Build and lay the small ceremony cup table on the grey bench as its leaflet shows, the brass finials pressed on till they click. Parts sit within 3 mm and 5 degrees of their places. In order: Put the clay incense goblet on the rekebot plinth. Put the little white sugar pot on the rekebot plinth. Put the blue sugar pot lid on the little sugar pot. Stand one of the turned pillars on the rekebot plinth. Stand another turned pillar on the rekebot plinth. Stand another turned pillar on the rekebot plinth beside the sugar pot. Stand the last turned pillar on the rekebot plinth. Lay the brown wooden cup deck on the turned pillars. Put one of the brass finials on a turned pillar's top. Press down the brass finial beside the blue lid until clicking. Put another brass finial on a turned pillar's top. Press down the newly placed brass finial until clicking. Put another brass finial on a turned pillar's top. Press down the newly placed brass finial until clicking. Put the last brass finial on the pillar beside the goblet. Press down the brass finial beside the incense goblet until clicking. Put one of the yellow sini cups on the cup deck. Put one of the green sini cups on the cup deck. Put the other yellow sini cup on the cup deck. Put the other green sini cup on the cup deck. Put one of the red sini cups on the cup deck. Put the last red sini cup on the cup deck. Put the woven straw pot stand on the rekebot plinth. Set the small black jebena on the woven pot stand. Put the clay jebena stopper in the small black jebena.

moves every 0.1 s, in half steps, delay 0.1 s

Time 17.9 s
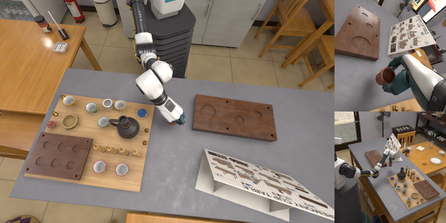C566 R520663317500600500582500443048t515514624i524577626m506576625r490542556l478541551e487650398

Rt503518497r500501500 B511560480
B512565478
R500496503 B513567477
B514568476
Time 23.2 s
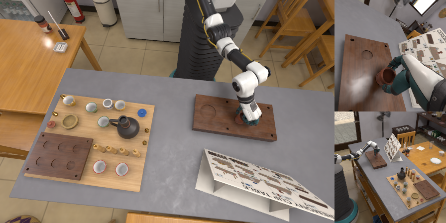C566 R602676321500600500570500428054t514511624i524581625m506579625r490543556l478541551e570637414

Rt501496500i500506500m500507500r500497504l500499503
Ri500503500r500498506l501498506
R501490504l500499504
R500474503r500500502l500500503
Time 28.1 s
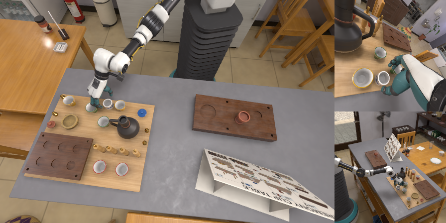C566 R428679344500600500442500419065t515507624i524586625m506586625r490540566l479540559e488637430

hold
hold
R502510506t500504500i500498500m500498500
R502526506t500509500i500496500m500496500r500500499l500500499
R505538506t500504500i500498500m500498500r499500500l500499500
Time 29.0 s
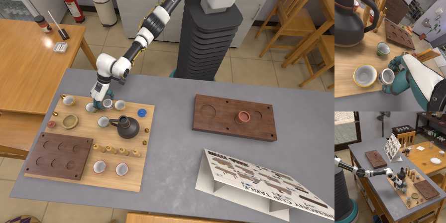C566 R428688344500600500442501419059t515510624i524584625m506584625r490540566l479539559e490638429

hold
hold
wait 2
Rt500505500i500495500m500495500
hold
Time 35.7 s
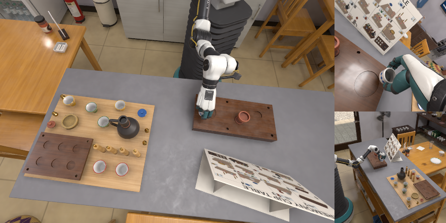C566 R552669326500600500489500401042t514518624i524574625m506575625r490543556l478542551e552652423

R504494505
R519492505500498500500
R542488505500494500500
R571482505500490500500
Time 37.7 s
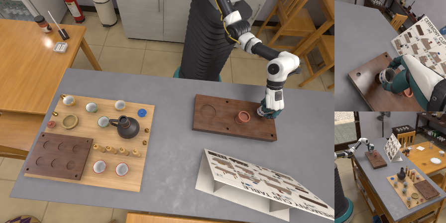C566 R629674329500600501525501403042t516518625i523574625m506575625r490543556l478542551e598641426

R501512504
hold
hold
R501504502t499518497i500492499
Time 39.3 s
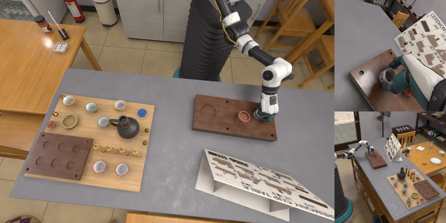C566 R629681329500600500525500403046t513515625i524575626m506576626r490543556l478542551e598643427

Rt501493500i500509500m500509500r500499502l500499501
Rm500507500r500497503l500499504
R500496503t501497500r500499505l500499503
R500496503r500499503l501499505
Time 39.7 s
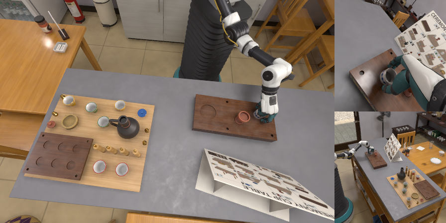C566 R629681329500600500525500403059t514509625i524583626m506584626r490541559l478540554e598643427

R500484503t501501500r500500502l501499504
R500460503m500499500r500500502l501499504
R491432502r500500502l500500502
R475410504500504500500r500500502
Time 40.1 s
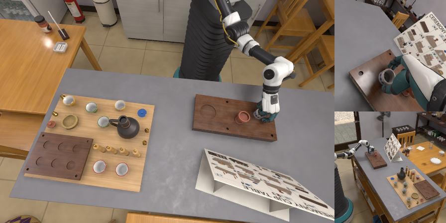C566 R629675329500600500525500403058t515510625i524583626m506583626r490541562l479539559e598642427

R447414504500508500500r500500502l500500501
R417436505500512500500r500500502
R393468507500514500500r500500502
R383484507500514500500
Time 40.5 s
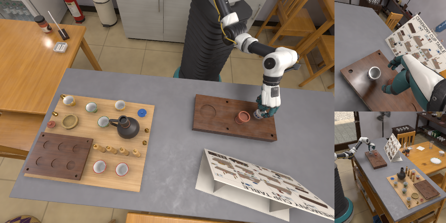C566 R611663329500600500516500401058t515510625i524583626m506583626r490541565l478539560e592644425

R383494507501514502500
R383496507501514502500
R384498506500516500500
R384498506500516500500
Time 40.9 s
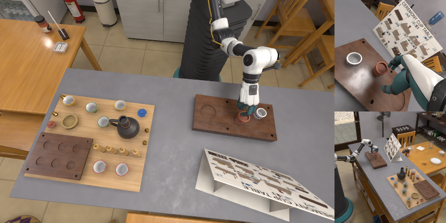C566 R591663330500600500508500400058t515510625i524583626m506583626r490541565l478539560e577651424

R383498507500516500500
R383500507501516502500
R383500507500514500500
R384502506500514500500
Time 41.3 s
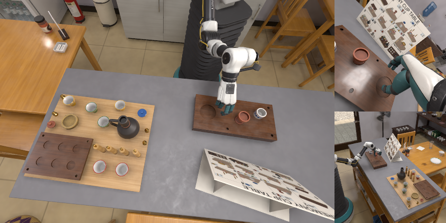C566 R568664331500600500497500400058t515510625i524583626m506583626r490541565l478539560e561654424

R383504507500516500500
R383508507500516500500
R384508506500516500500
R384510506500516500500
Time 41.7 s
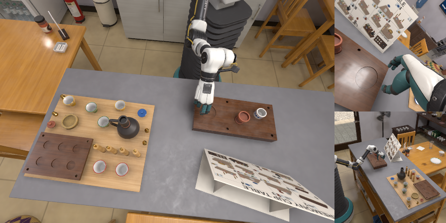C566 R545666331500600500487500401058t515510625i524583626m506583626r490541565l478539560e543654427

R385512508500516500500
R383512507498514501500
R383514507498514501500
R384516506500516500500
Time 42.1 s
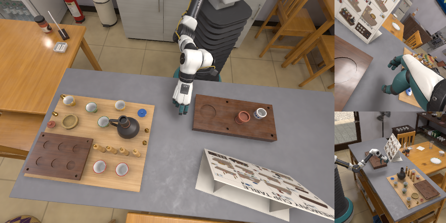C566 R522669332500600500477500403058t515510625i524583626m506583626r490541565l478539560e527650431

R385518508500516500500
R385518508498516501500
R385520508500516503500
R385518508500516500500
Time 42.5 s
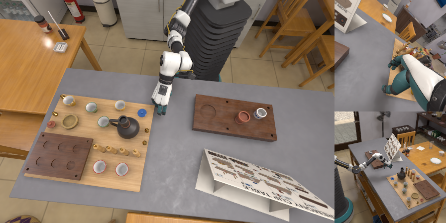C566 R499673333500600500467500406058t515510625i524583626m506583626r490541565l478539560e517645434

R388516508500514500500
R390516507498514501500
R411520508498512501500
R443526505498508501500
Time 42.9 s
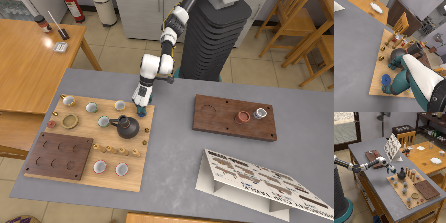C566 R478678333501600500458500409058t515510625i524583626m506583626r490541565l478539560e515639431

R474522506500504503500
R495512504
hold
hold
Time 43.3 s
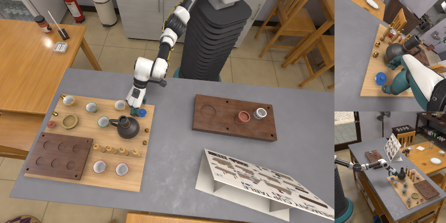C566 R474681333500600500457500410058t515510625i524583626m506583626r490541565l478539560e517639430

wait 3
R502494506
R503494507
hold
hold
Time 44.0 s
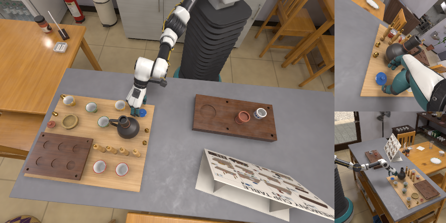C566 R475681334500600500457500410058t515510625i524583626m506583626r490541565l478539560e516639430

hold
R501510504t500511500i499488500m500488500
R501524504
R503536503t500511500i500488500m500487500
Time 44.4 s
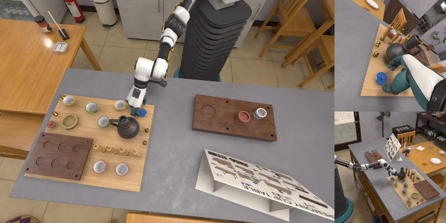C566 R474684334500600500457500410042t515518625i523574626m506574626r490541565l478539560e517639430

R503536503t500509499m500494499
R503530503t500504500i500495500m500496500
R502520506t500504500m500498500
R502510506t500503499i500497499m500497499
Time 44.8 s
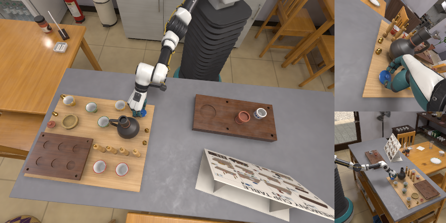C566 R474690333500600500457500410027t515525625i524567626m506567626r490541565l478539560e520640429

Rt500501500i500499500m500499500
hold
Ri500501500
hold
Rt500506500i500495500m500494500
Ri500496500
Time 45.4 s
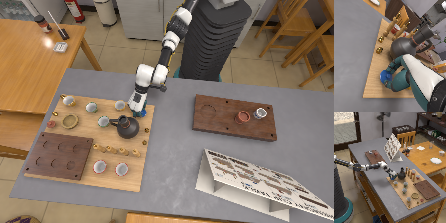C566 R474691333500600500457500410023t515527625i524566625m506565626r490541565l478539560e520640428

Rt500506500i500495500m500494500
Rt500505500i500495500m500494500
Rt500505500i500495500m500494500
Rt500505500i500495500m500494499
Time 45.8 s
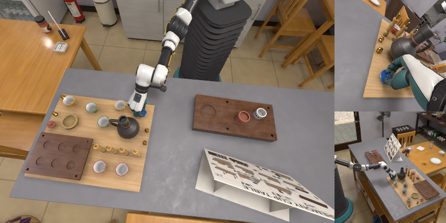C566 R474691333500600500457500410010t515534625i524559626m506558626r490541565l478539560e520640428

Rt500500499i500495500m500499499
Ri500494500
Rt500507498i499498499m500496498
Rt501513497i499498498m500494498r500500498l501500498
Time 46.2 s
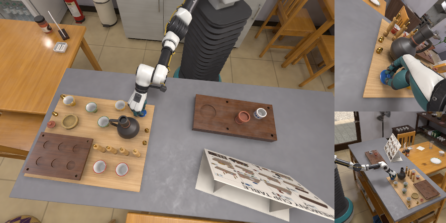C566 R474691333500600500457500410008t515533624i524555626m506557626r490541565l478539560e520640428

Rt501515496i499498498m500493497r500500497
Ri499496498m500493497l501500497
Rt500511497i499495498r500500497
Rr500500497l501500497
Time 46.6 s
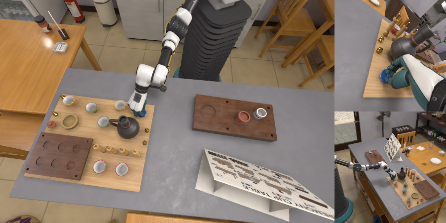C566 R474691333500600500457500410006t516536624i524556625m506557626r490541562l479539557e520640428

R508486507
R519472505500498500500r500500497l500500498
R542460505500496500500l500500498
R575456504500492500500
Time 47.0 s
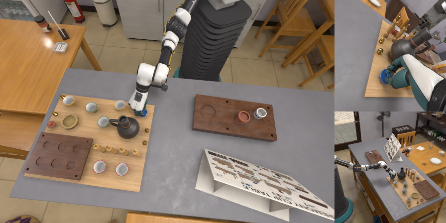C566 R478688333500600500458500409006t516536625i524556625m506557626r490540559l479539554e518642431

R599458502500490500500r500501498l500501498
R611460501499490498500t500513496m499492497
R612460499499490498500t501514495i498494498m499491496
R614460501502490499500t501516495i498493498r499501499l500501499
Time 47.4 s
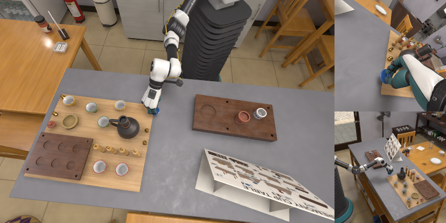C566 R498680333500600499463499407005t516536625i524556625m506556626r490541557l479540552e518648435

R611460501502488499500
R612460499502488499500t500515495r500501499l500501499
R611460498500488500500r500501499
R614462498500490500500t500513496i499494498
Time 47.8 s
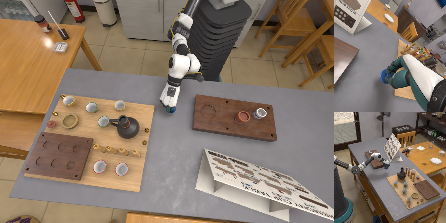C566 R519674332500600500471500404005t516536625i523556626m506556626r490542556l478542551e527652432

R614464498500490500500t500510497i499495498m500493497
R615468500500488500500
R615470500500488500500
R614474501500488500500
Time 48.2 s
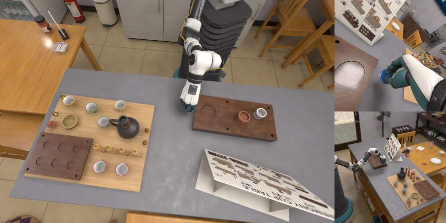C566 R541668332499600500478500403006t516536625i524556625m506556626r490543556l478542551e542655428

R615476500500488500500
R615478500500488500500
R615480500502490499500
R615484500502490499500
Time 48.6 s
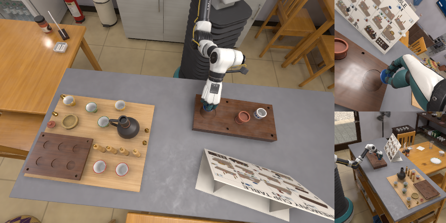C566 R563664331500600500485500401006t516536625i524556625m506556626r490543556l478542551e560655425

R617488498500488500500
R617490498497488500500
R615492500499488498500
R615494500500490500500
